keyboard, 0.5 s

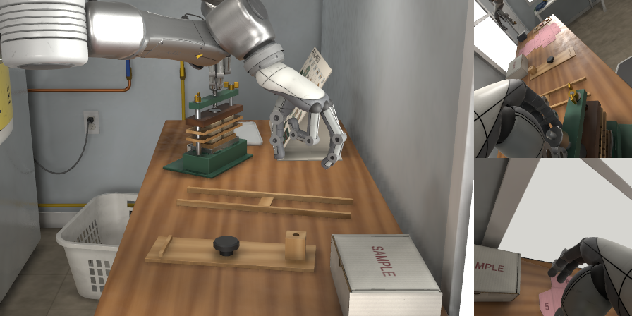R 106 338 1071, 0 100 0, 87 0 -50, 66, tips 12 10 134, 26 92 136, 7 92 135, -11 44 71. L -61 403 1923, 1 100 0, -14 0 99, 21, tips 15 -31 134, 25 -69 135, 7 -68 135, -11 -47 60. Base. Camera 639, 0 31 95, 100 0 0

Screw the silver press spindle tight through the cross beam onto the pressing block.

R> s1 L> d1 r1 w1 e47 x15
